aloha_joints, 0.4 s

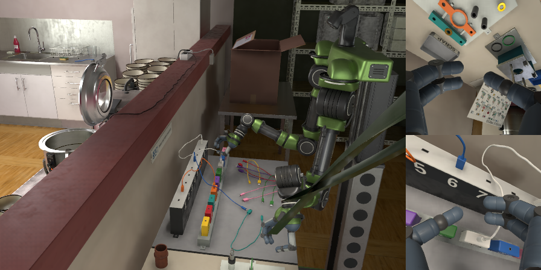R joints 10 -2 113 38 -87 40, 593 -222 210, 81 -1 -59, 29 -86 42, 25, tips 0 -22 129, 12 21 130, -12 21 130. L joints 62 10 123 -25 -99 -113, 293 656 293, 36 20 -91, -65 75 -9, 25, tips 0 22 129, 12 -20 131, -12 -20 131. Torso joints 717. Base. Camera 360 1651 1097, 15 -91 -39, -99 -17 1
[1.089, 0.178, 2.147, -0.439, -1.722, -1.978, 0.20, 0.000, 0.022, 0.129, 0.012, -0.020, 0.131, -0.012, -0.020, 0.131, 0.168, -0.038, 1.980, 0.656, -1.521, 0.695, 0.20, 0.000, -0.022, 0.129, 0.012, 0.021, 0.130, -0.012, 0.021, 0.130, 0.717, 0.000, 0.000, 0.000]

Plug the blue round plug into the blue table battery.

[1.087, 0.179, 2.146, -0.441, -1.722, -1.977, 0.20, 0.000, 0.021, 0.130, 0.012, -0.021, 0.131, -0.012, -0.021, 0.131, -0.129, -0.167, 2.107, 0.526, -1.395, 1.457, 0.20, 0.000, -0.022, 0.130, 0.012, 0.020, 0.130, -0.012, 0.022, 0.130, 0.717, 0.000, 0.000, 0.000]
